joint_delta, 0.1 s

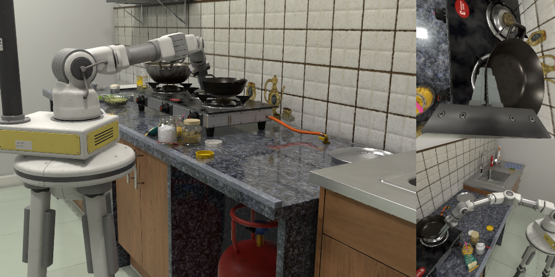R joints 39 81 80 49 97 -48 -30, 815 -176 1019, 64 2 -77, 51 -75 41, 4. Torso joints 346. Camera -1201 -684 1276, 95 23 -23, 24 -97 1

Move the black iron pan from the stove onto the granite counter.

R498482505497503488498496
